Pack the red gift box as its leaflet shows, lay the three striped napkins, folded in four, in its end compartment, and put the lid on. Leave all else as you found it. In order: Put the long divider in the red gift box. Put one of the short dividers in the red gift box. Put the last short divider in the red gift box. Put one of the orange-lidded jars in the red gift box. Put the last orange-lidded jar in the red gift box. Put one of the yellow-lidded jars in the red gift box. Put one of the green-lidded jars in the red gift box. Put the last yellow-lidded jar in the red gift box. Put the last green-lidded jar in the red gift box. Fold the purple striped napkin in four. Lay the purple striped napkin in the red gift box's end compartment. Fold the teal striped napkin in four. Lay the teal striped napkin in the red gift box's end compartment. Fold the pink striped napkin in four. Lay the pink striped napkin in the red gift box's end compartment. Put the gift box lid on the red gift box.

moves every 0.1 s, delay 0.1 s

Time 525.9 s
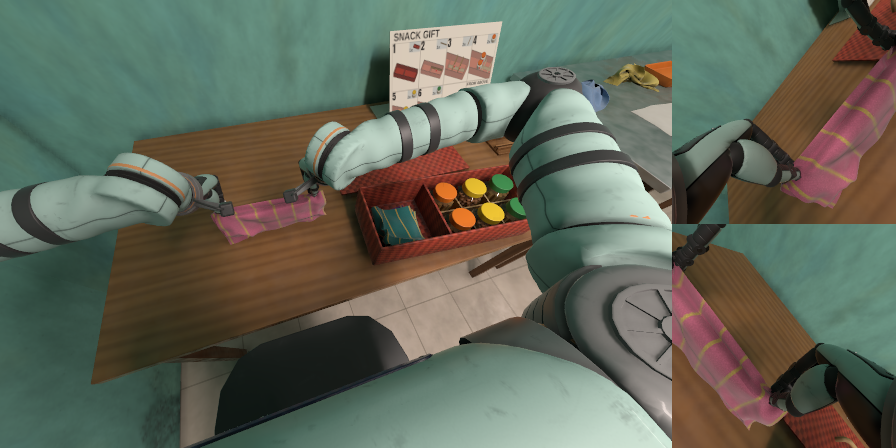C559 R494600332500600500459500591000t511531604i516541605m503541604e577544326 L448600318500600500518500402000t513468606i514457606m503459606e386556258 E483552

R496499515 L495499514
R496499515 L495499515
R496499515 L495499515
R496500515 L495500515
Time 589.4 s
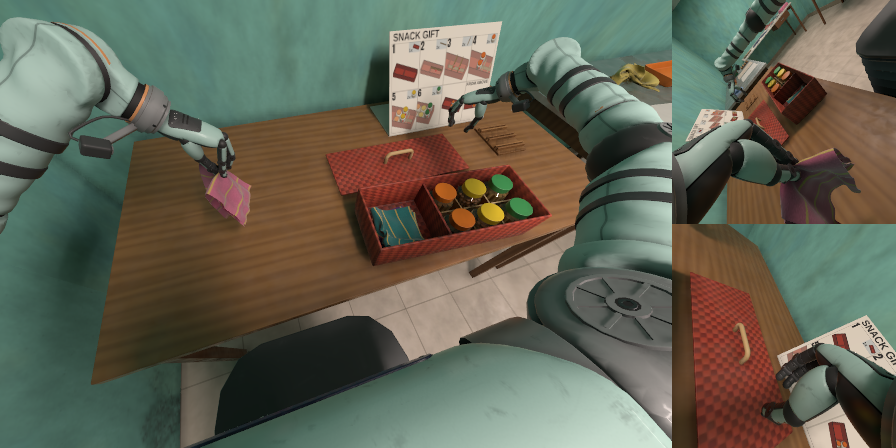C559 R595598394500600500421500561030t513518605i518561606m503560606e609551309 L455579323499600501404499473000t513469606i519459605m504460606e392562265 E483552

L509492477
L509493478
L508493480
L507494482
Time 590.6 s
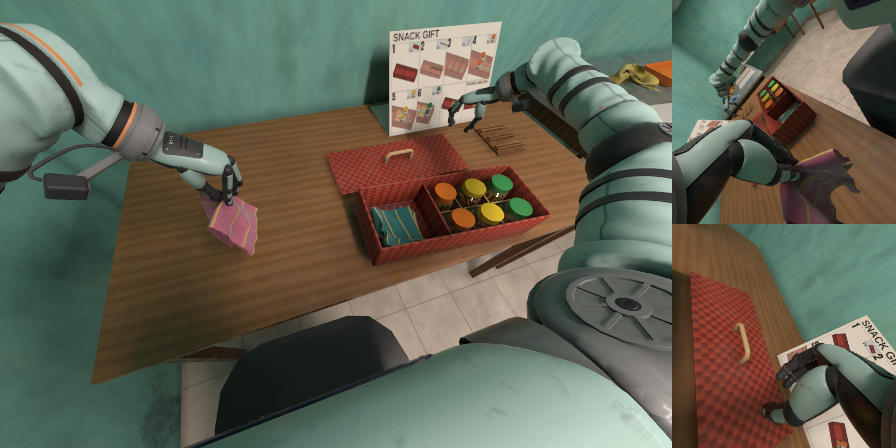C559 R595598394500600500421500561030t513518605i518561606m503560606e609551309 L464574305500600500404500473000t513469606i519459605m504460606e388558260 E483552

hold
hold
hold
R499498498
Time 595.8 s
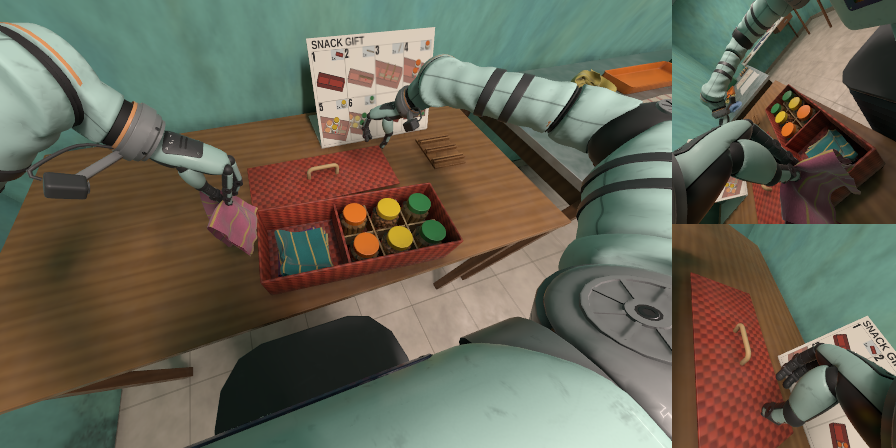C559 R533598374501600500421500561030t513518605i518561606m503560606e606545312 L464574305500600500404500473000t513469606i519459605m504460606e387558260 E483552

R492498496 B500492500
R493498496 B500493500
R493498497 B500493500
R494498497 B500494500
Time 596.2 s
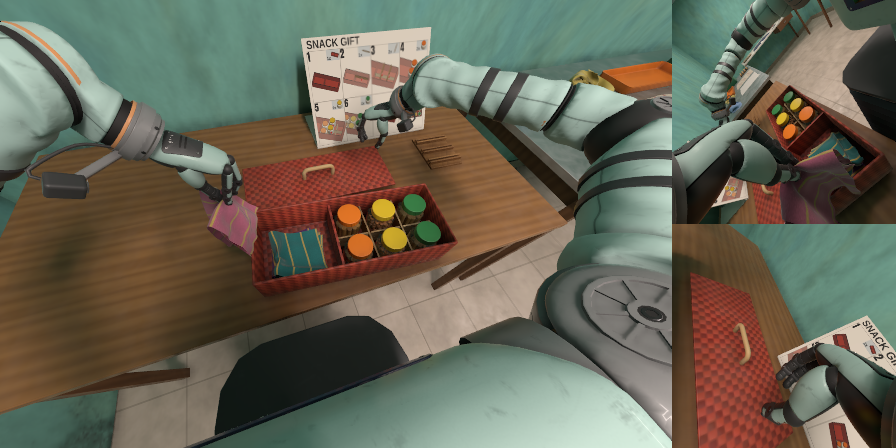C559 R530598373500600500421500561030t513518605i518561606m503560606e605545313 L464573305500600500404500473000t513469606i519459605m504460606e387558260 E483552

R495498498 B500496500
R496498498 B500497500
R497498497 B500497500
R498498498
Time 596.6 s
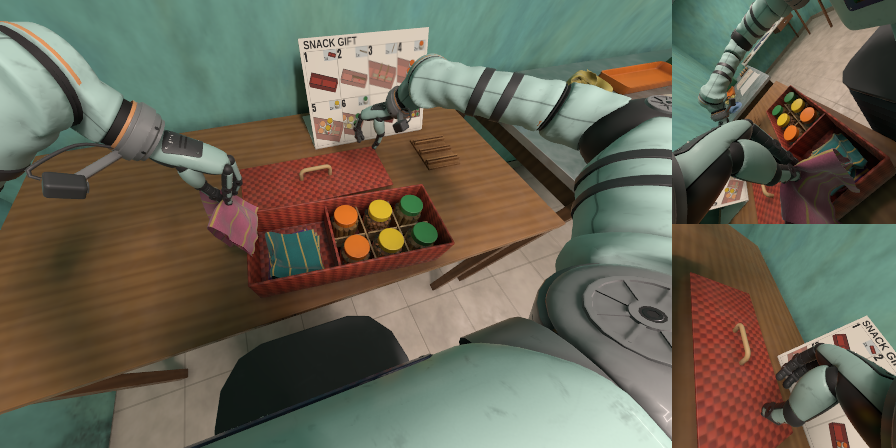C559 R528598372500600500420500561030t513518605i518561606m503560606e604545313 L464573305500600500404500473000t513469606i519459605m504460606e388558260 E483552

R499498499 B500499500
hold
hold
hold
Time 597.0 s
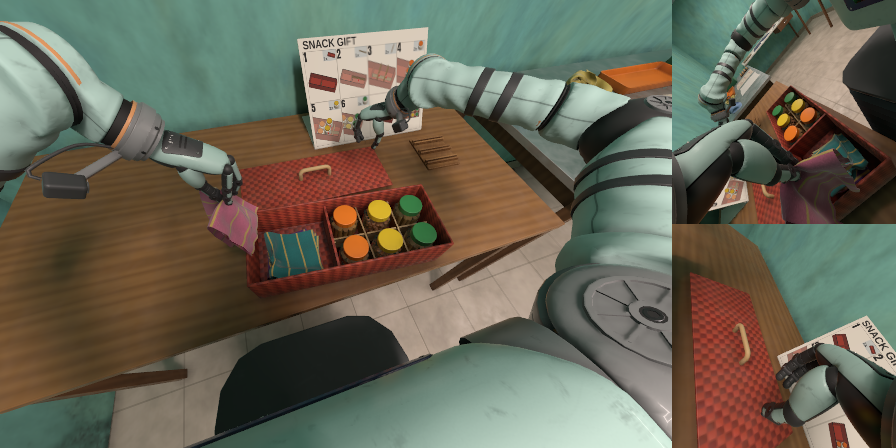C559 R528598372500600500421500561030t513518605i518561606m503560606e604545314 L464573305500600500404500473000t513469606i519459605m504460606e388558260 E483552

hold
hold
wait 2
L504499499
L508500499
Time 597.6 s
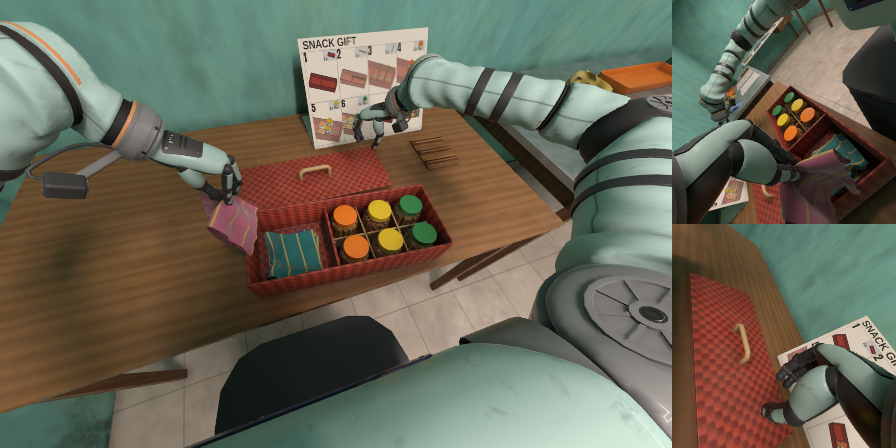C559 R528598372500600500421500561030t513518605i518561606m503560606e604545314 L464573305500600500404500473000t513469606i519459605m504460606e388558260 E483552

L510500499500501500500
L512500499
L514500499500501500500
L515501499
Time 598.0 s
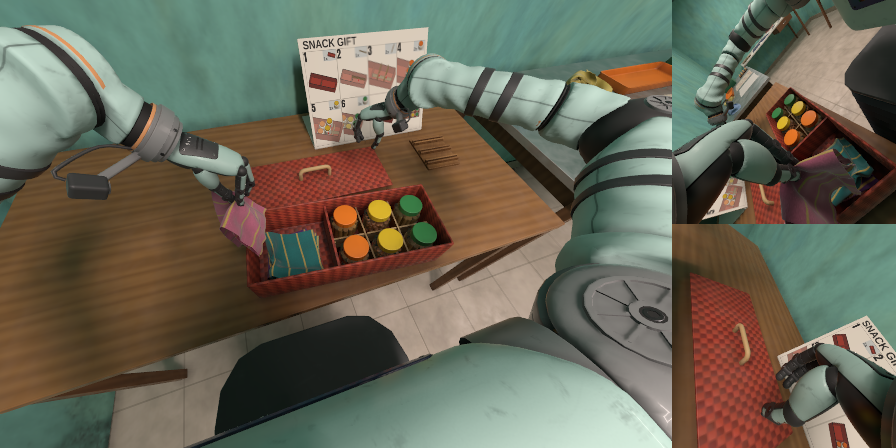C559 R528598372500600500421500561030t513518605i518561606m503560606e604545314 L469574305499600500403499474000t513469606i519459605m504460606e390558263 E483552

L516503499501501499500
L515506499501502499500
L510510498
L505514498
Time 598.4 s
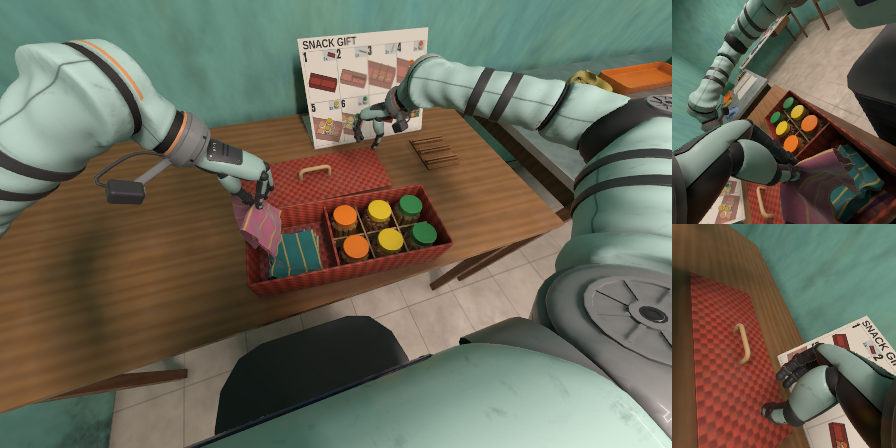C559 R528598372500600500421500561030t513518605i518561606m503560606e604545314 L476577305500600500403500476000t513469606i519459605m504460606e394560268 E483552

L500516498
L496516497
L493514497
L490512497
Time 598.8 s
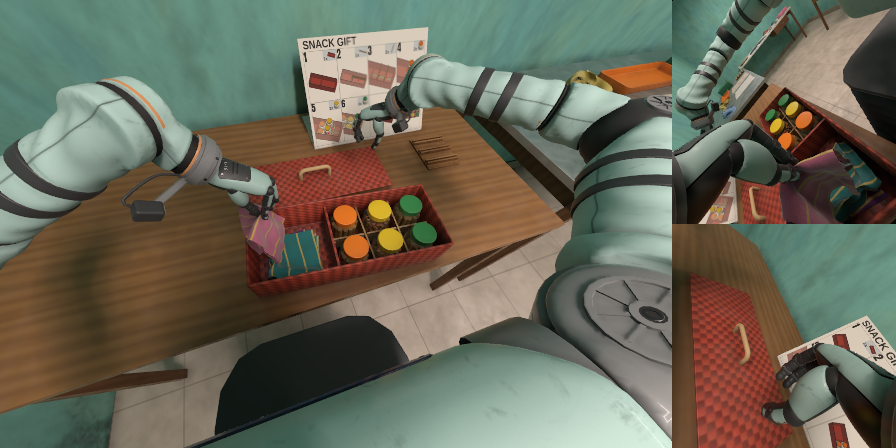C559 R528598372500600500421500561030t513518605i518561606m503560606e604545313 L476584305500600500403500477000t513469606i519459605m504460606e394565266 E483552

L489509496
L489507496e495509491
L490505497e496508492
L491503497
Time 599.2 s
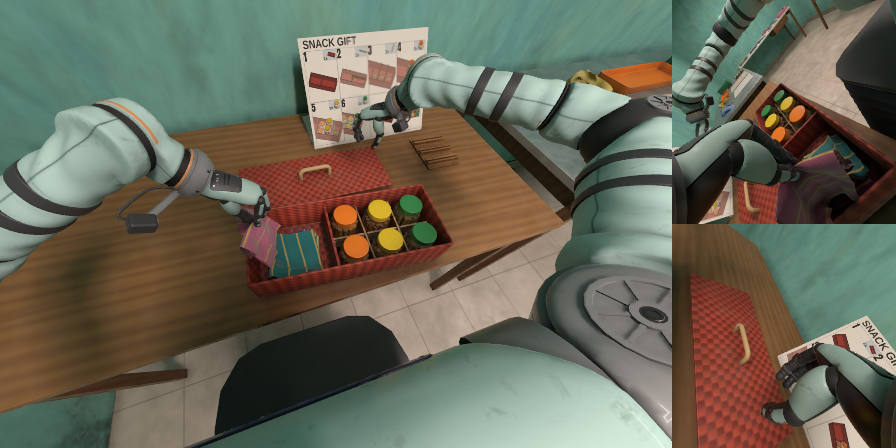C559 R528598372500600500421500561030t513518605i518561606m503560606e604545314 L471589303500600500403500477000t513469606i519459605m504460606e392569262 E483552

L493502497
L495502497
L497500498
hold
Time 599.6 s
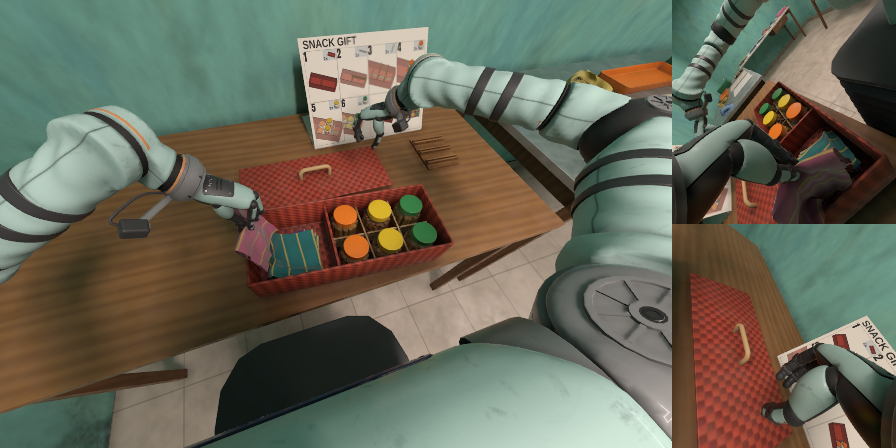C559 R528598372500600500421500561030t513518605i518561606m503560606e604545314 L468590303500600500403500476000t513469606i519459605m504460606e390570259 E483552

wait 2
L500499499
hold
L501501499
L502504500
L503506500
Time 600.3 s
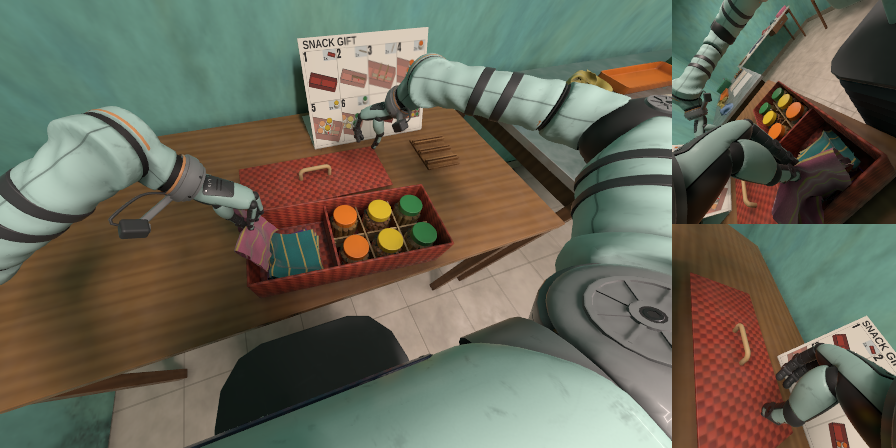C559 R528598372500600500421500561030t513518605i518561606m503560606e604545314 L468591303500600500403500477000t513469606i519459605m504460606e390571259 E483552

L504507500
L506508500
L507508500
L508507501
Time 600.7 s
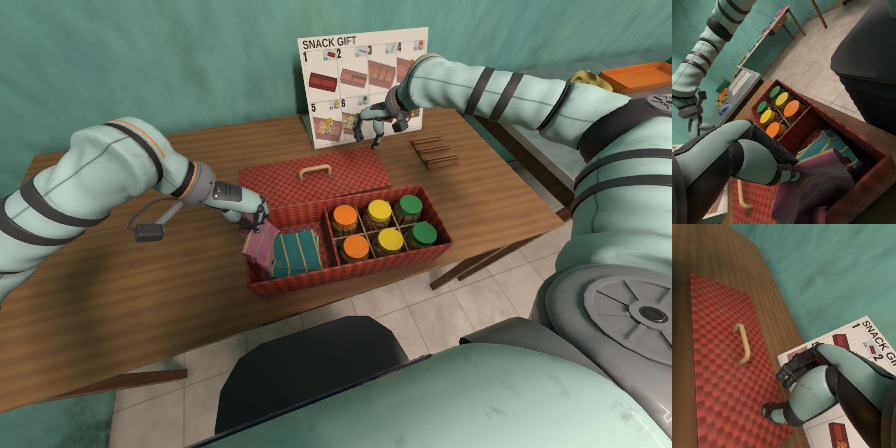C559 R528598372500600500421500561030t513518605i518561606m503560606e604545314 L470595304500600500403500477000t513469606i519459605m504460606e392573259 E483552

L509507501
L509507501
L509506501500499499500
L509506501
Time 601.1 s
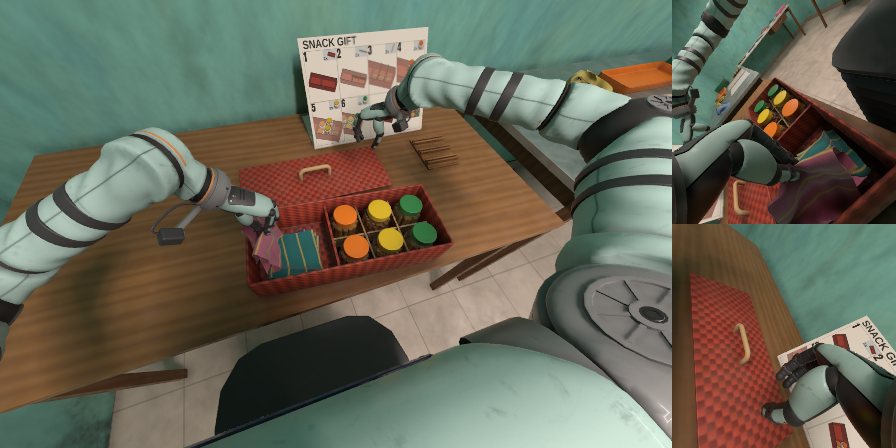C559 R528598372500600500421500561030t513518605i518561606m503560606e604545313 L474598305500600500403500477000t513469606i519459605m504460606e395576261 E483552

L509507501
L509507500
L509506500501499499500
L509506501
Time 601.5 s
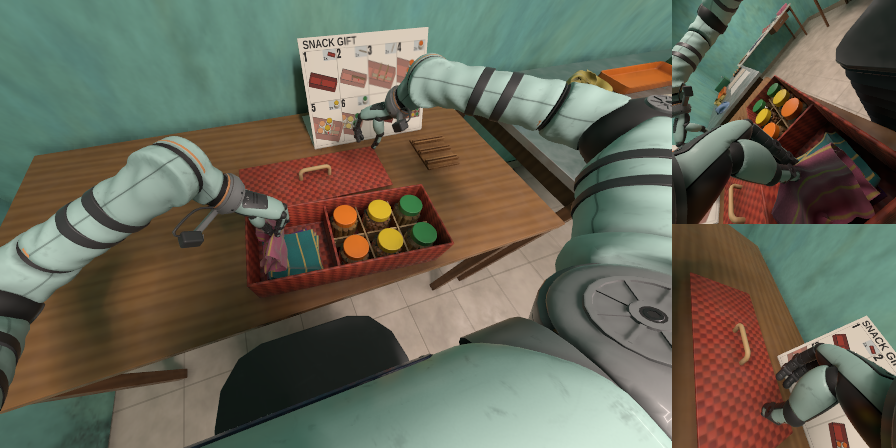C559 R528598372500600500421500561030t513518605i518561606m503560606e604545313 L478602305501600500403501476000t513469606i519459605m504460606e398579262 E483552

L509507501
L509507501e510511501
L508507501e510511500
L508508501501500499500e507509500
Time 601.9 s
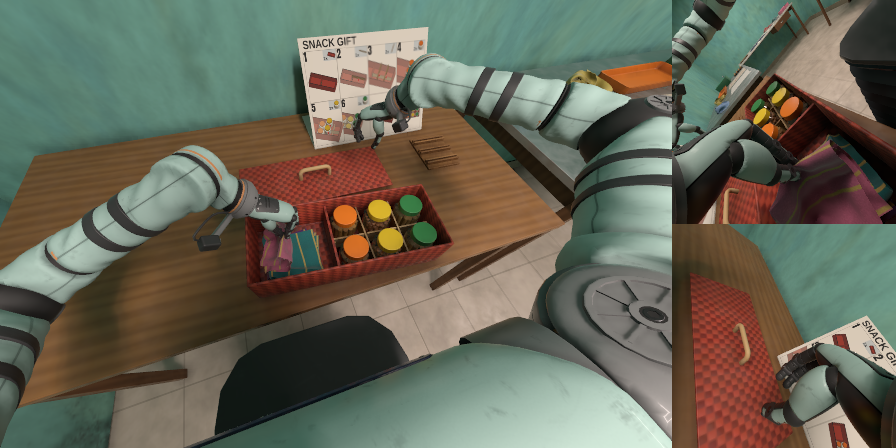C559 R528598372500600500421500561030t513518605i518561606m503560606e604545314 L483606307502600500403502475000t513469606i519459605m504460606e401583263 E483552

L508508500e506508501
L507508500500499499500e507508500
L506508501
L507509500
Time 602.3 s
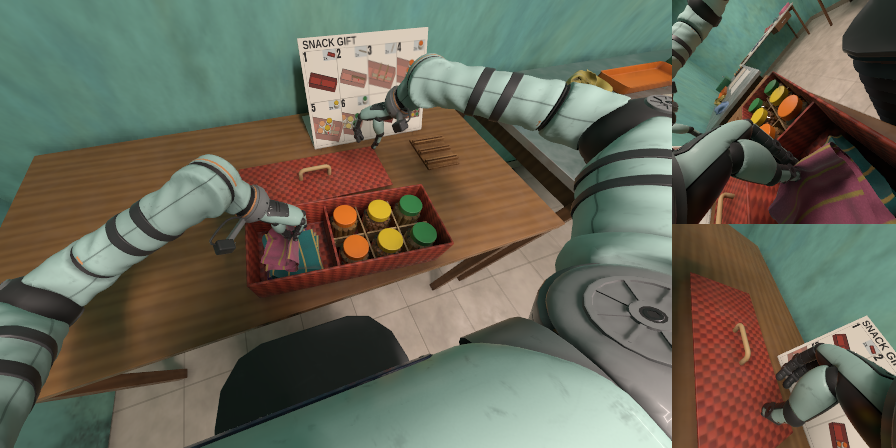C559 R528598372500600500421500561030t513518605i518561606m503560606e604545313 L486610307503600501403503474000t513469606i519459605m504460606e404587264 E483552

L507509500
L507508500
L506509501501500499500
L506509501
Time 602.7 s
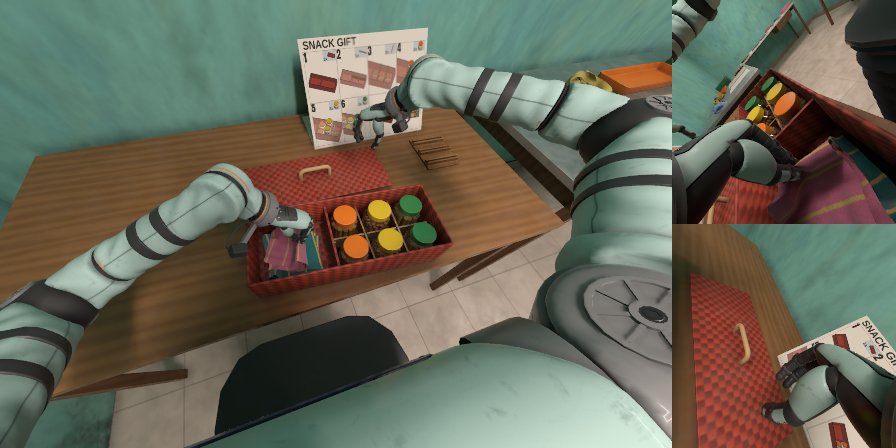C559 R528598372500600500421500561030t513518605i518561606m503560606e604546314 L490615308503600500403503474000t513469606i519459605m504460606e407590264 E483552

L507508500
L507508500500499500500
L506508500
L505507500
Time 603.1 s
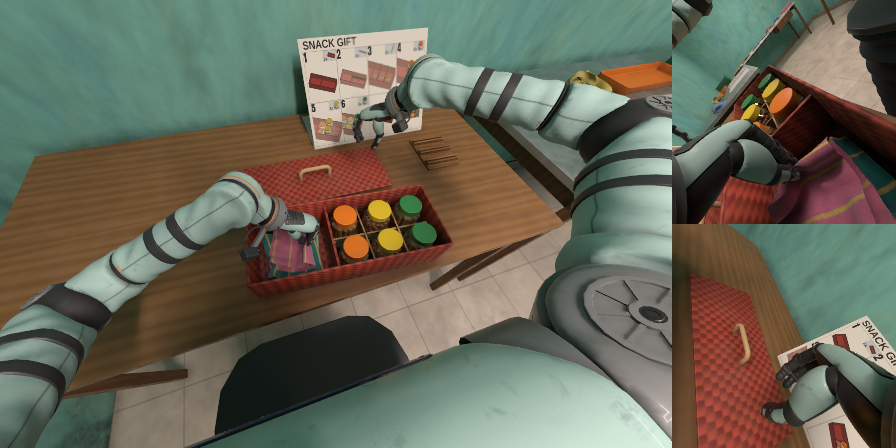C559 R528598372500600500421500561030t513518605i518561606m503560606e604546314 L493620309504600501404504474000t513469606i519459605m504460606e411593263 E483552

L504506500501500499500
L504504500
L503503500
hold
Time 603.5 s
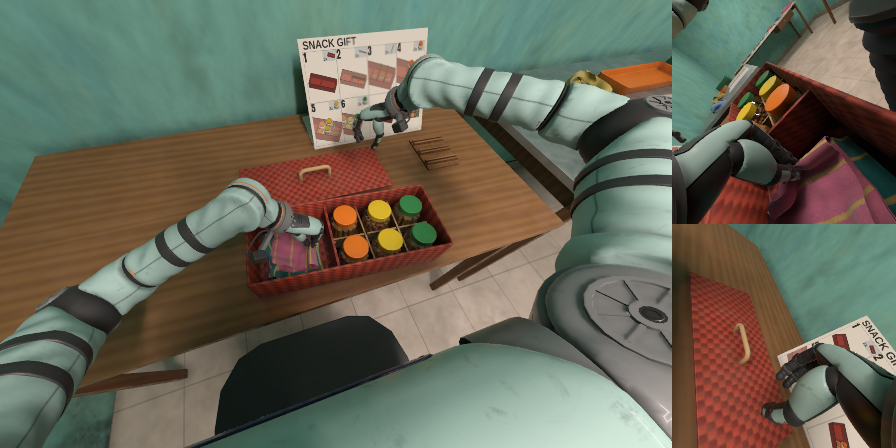C559 R528598372500600500421500561030t513518605i518561606m503560606e604546314 L495623310505600501404505474000t513469606i519459605m504460606e413595263 E483552

L500499499500499500500
hold
hold
hold
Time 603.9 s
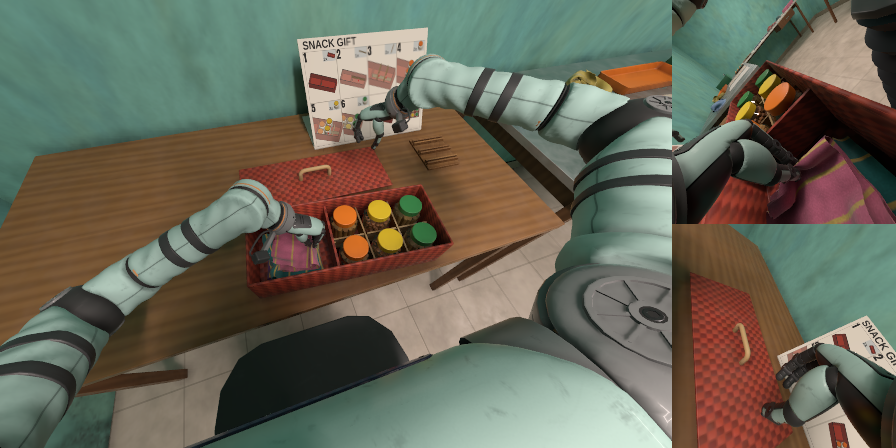C559 R528598372500600500421500561030t513518605i518561606m503560606e604546314 L496624310505600501404505473000t513469606i519459605m504460606e413595263 E483552

L498498498t501487495i498505498m500501498
Lt500500498i500492501m499490500
L498498499t500509499i499484501m500485500
L498497499t501511499i500482501m500486500
Li499485500m500490500
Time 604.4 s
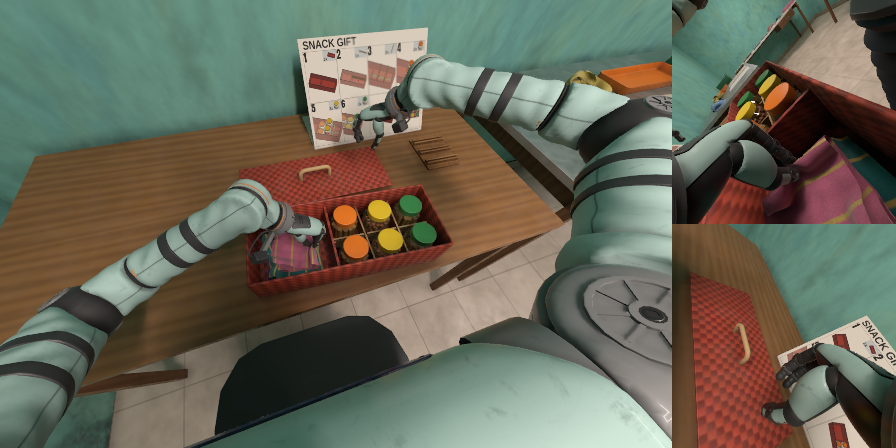C559 R528598372500600500421500561030t513518605i518561606m503560606e604546314 L495623310505600501404505473004t512470605i518454607m503452605e413595263 E483552

L499497498t500505500i500494499
L499495498i500500499
L500493499
L500491499
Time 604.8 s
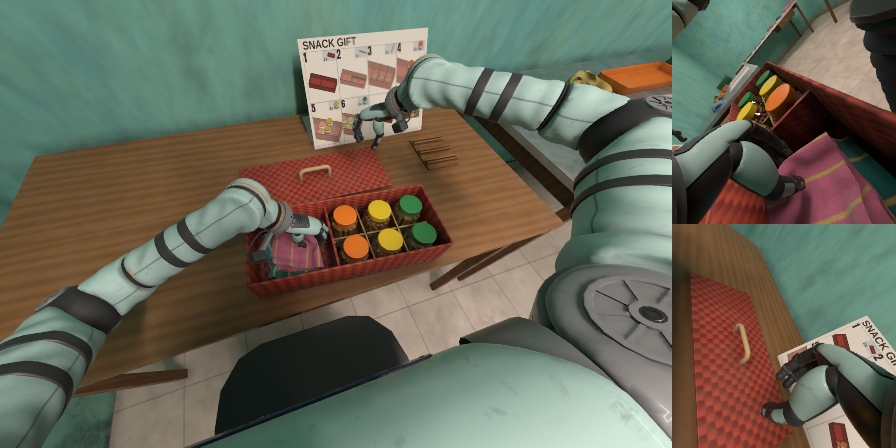C559 R528598372500600500421500561030t513518605i518561606m503560606e604546314 L495622309505600501404505473025t513479605i518442606m503442605e412595263 E483552

L499488499
L499485499
L499481498e499493506
L498477498
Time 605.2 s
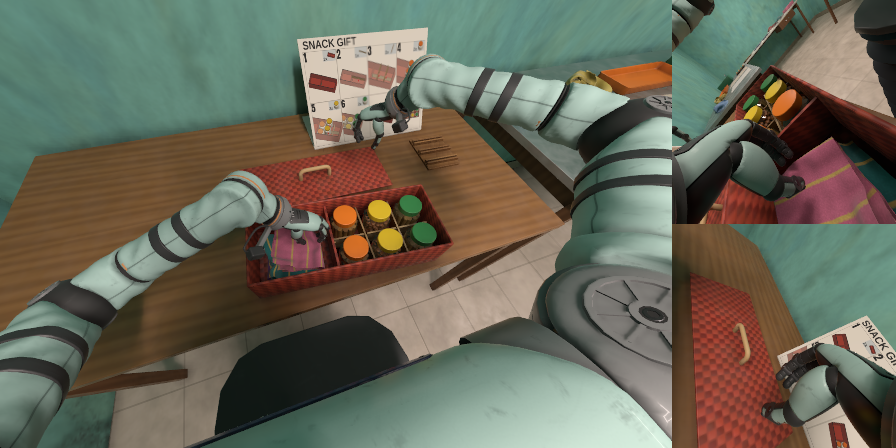C559 R528598372500600500421500561030t513518605i518561606m503560606e604546314 L495618310504600501404505473025t513480605i518442605m503442605e411592265 E483552

L496474498
L494472497
L494474497
L494476497
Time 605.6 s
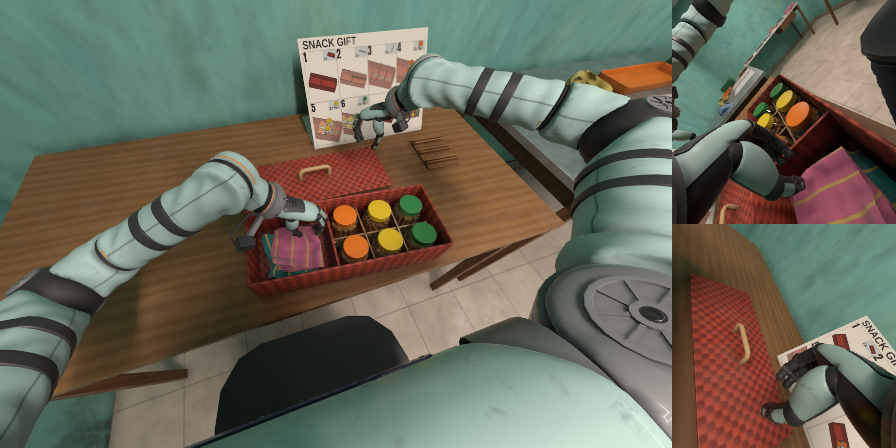C559 R528598372500600500421500561030t513518605i518561606m503560606e604545313 L493607309504600501404505473025t513480605i518442605m503442605e409586268 E483552

L495479498
L495483498
L497487498
L498491498
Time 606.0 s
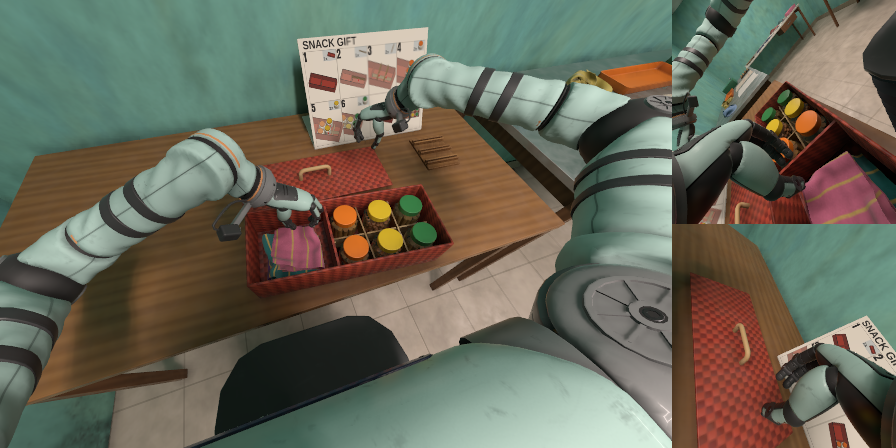C559 R528598372500600500421500561030t513518605i518561606m503560606e604545314 L491598308504600502404505473025t513480605i518442605m503442605e406579270 E483552

hold
hold
hold
R497499499500501500500t500497500i500503500m500503500 L495498497
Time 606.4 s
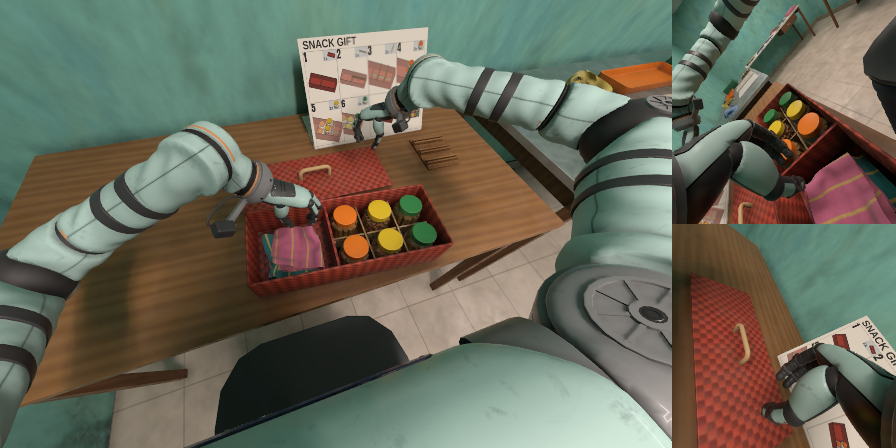C559 R528598372500600500421500561030t513518605i518561606m503560606e604545313 L491596308505600501404505473025t513480605i518442605m503442605e406578271 E483552

R494499499500503500500 L490497494e494502494
R491499498500504500500 L487496492e492501492
R489500498500505500500 L484497491500501501500e489498491
R488500499501506500500 L481497490e486497490
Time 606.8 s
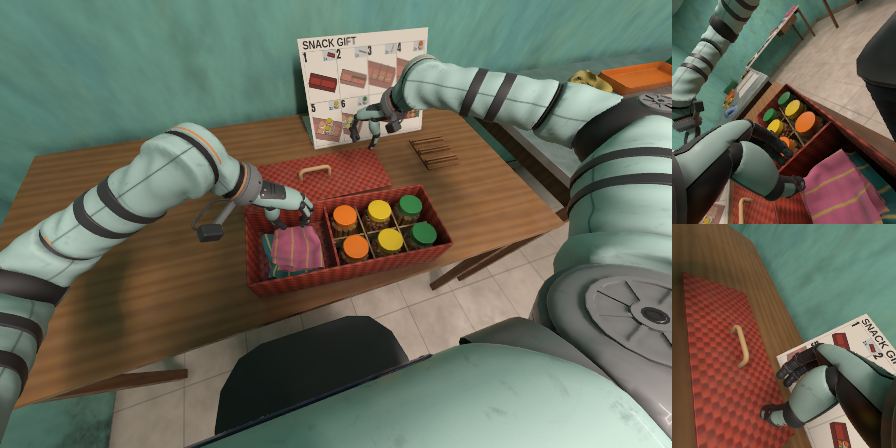C559 R525599372500600500424500564036t513515605i518564606m503563606e602546314 L486595306504600501404505473025t513480605i518442605m503442605e403578268 E483552

R487500499501506500500 L479496489499500501500e484496488
R485501498500507500500 L476495488499500502500e483494485
R484501499500508500500 L474495487
R482501499500508500500 L473495486499500501500
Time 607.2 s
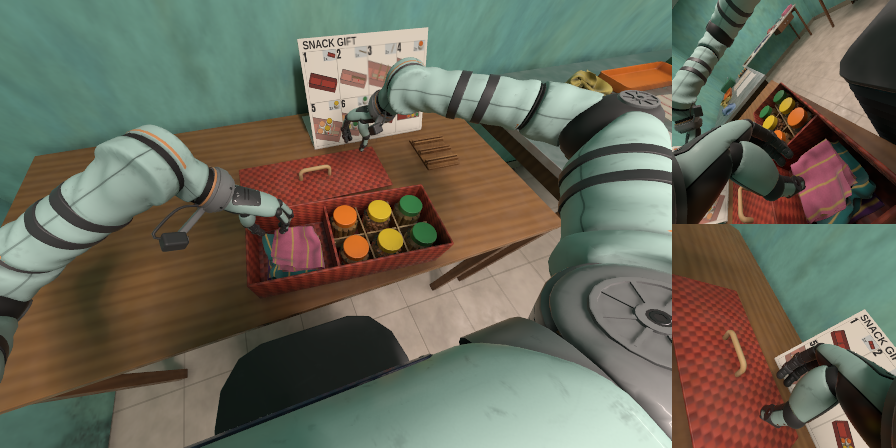C559 R519600372500600500431500572036t513515605i518564606m503563606e599546317 L476594301502600501404502473025t513480605i518442605m503442605e396576262 E483552

R482501499501508500500 L472496486499500502500
R482501499501509500500 L471498486
R482502499500509500500 L471501486
R482502499500509500500 L473504485500499501500
